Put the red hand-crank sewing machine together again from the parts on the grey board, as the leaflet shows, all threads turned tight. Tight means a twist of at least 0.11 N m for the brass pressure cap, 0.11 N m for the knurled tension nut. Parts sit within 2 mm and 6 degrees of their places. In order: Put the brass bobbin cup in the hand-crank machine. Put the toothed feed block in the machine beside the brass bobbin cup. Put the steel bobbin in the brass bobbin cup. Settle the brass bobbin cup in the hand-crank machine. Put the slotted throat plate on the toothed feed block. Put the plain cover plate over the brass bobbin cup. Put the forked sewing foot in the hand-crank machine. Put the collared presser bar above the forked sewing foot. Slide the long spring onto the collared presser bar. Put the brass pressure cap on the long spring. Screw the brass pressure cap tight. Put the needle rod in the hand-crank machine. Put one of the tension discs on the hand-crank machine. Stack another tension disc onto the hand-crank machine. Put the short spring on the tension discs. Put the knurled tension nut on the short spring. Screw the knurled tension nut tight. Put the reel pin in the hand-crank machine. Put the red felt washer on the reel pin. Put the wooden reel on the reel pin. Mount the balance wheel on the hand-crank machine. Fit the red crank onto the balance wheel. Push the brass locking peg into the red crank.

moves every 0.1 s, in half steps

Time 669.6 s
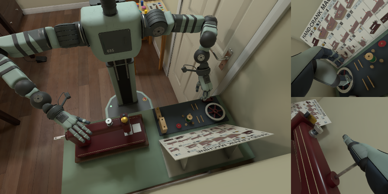C557 R436650308539588474573453450025t547587563i522621581m503629585r485622582e345603375 L575663365500600500459500591034t513484605i520437606m505438605r491466555e587617448

R495462503506498506500i500501498
R495468503508500512500
R495470503511500517500
R492470503513500520500i500501499
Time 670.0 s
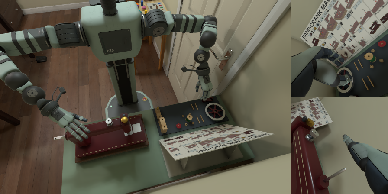C557 R435644309530593481577464448025t547587563i522620583m503629585r485622582e346599374 L575663365500600500459501591034t513484605i520437606m505438605r491466555e587617448

R489470502514500522500
R489468505516500523500
R489468505516500523500i500502498
R491468504514500522500
